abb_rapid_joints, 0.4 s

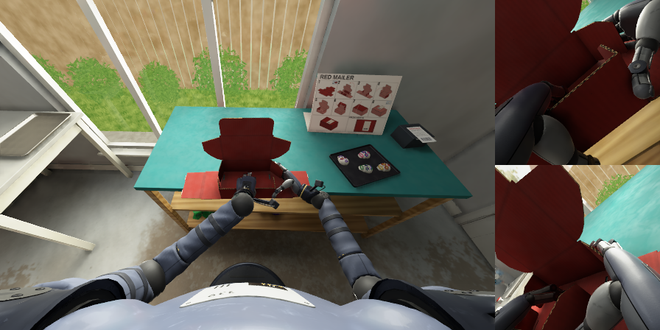R joints 3 16 -10 77 112 -48 -15, 504 -92 849, -1 100 -9, 100 1 1, 96, tips 13 -36 106, 21 131 107, 4 131 108, -13 131 104, -30 126 82. L joints 11 8 -51 102 -21 -68 50, 467 -14 805, 20 -3 -98, -97 11 -21, 84, tips 15 3 124, 21 -96 126, 3 -95 123, -12 -96 122, -28 -97 106. Torso joints 746. Base. Head 0 53. Camera 114 1 1450, 61 0 -79, 0 -100 0
T_ROB_R: MoveAbsJ [3.3,16.2,-9.9,77.3,111.9,-47.6,-15.3], vmax, fine, tool0;
T_ROB_R: g_MoveTo 96.0;
T_ROB_R: Set_thumb [12.9,-36.1,106.5];
T_ROB_R: Set_index [20.5,131.0,106.6];
T_ROB_R: Set_middle [4.0,130.9,108.3];
T_ROB_R: Set_ring [-12.7,130.7,104.4];
T_ROB_R: Set_little [-30.3,125.6,82.3];
T_ROB_L: MoveAbsJ [10.9,8.5,-50.7,102.1,-21.4,-68.5,49.5], vmax, fine, tool0;
T_ROB_L: g_MoveTo 83.6;
T_ROB_L: Set_thumb [15.2,2.8,124.3];
T_ROB_L: Set_index [20.8,-96.1,125.5];
T_ROB_L: Set_middle [3.4,-95.5,123.4];
T_ROB_L: Set_ring [-12.4,-96.0,121.6];
T_ROB_L: Set_little [-27.6,-96.7,106.3];
Set_torso [745.6];
Set_base [0.0,0.0,0.0];
Set_head [0.0,52.8];

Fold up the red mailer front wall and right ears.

T_ROB_R: MoveAbsJ [3.1,16.1,-9.6,77.6,113.0,-48.1,-11.9], vmax, fine, tool0;
T_ROB_R: Set_thumb [12.9,-34.1,107.5];
T_ROB_R: Set_index [19.7,123.9,111.2];
T_ROB_R: Set_middle [4.1,129.9,108.6];
T_ROB_R: Set_little [-34.3,129.4,77.3];
T_ROB_L: MoveAbsJ [11.6,8.2,-50.2,99.7,-18.4,-68.7,48.6], vmax, fine, tool0;
T_ROB_L: g_MoveTo 82.9;
T_ROB_L: Set_thumb [15.2,1.9,124.3];
T_ROB_L: Set_index [20.4,-95.4,125.9];
T_ROB_L: Set_middle [4.4,-97.1,127.7];
T_ROB_L: Set_ring [-12.4,-95.6,121.6];
T_ROB_L: Set_little [-27.8,-97.3,106.0];
Set_torso [743.7];
